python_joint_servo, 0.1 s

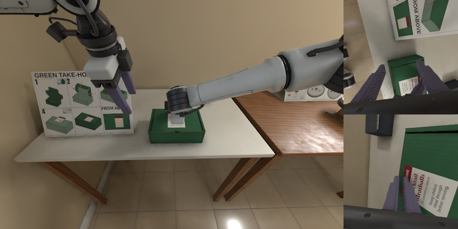R joints 113 8 -118 98 -122 63 11, 597 8 105, 74 4 -68, -67 -4 -74, 9. L joints 133 38 -107 105 -71 85 -24, 469 162 235, 29 1 -96, 95 6 29, 75. Torso joints 305. Base. Head 3 40. Camera 153 4 444, 76 4 -64, 5 -100 0
right.servo_j([1.977, 0.142, -2.064, 1.710, -2.124, 1.092, 0.192])
right.gripper.move(0.009)
left.servo_j([2.320, 0.662, -1.875, 1.834, -1.238, 1.479, -0.415])
left.gripper.move(0.075)
torso.move(0.305)
base.move(0.000, 0.000, 0.000)
head.move(0.051, 0.700)

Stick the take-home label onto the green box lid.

right.servo_j([1.968, 0.140, -2.069, 1.706, -2.124, 1.088, 0.193])
right.gripper.move(0.010)
left.servo_j([2.318, 0.661, -1.876, 1.830, -1.238, 1.479, -0.418])
head.move(0.049, 0.700)
